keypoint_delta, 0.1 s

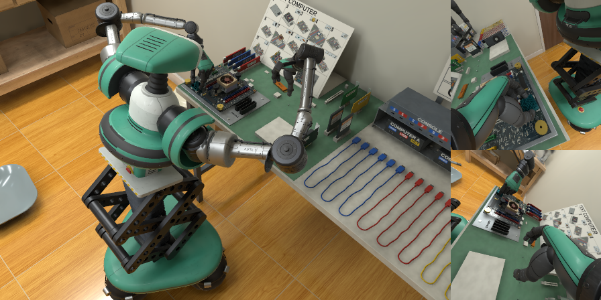R 198 933 1157, 1 100 0, -44 0 90, 70, tips 15 4 124, 23 89 125, 7 89 125, -10 41 67, -21 39 60. L -123 1070 1345, -21 97 -14, -65 -3 76, 18, tips 17 -24 124, 15 -69 125, 7 -45 63, -10 -43 56, -22 -42 51. Base. Camera 1964, -1 74 67, 100 1 0

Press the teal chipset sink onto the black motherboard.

R501500500501500496497500504t500499500i500501500m500501500r500500499l500500500 L505501501509501488489500511t500477493i503523493m500500500r500501500l501500501 B500500500
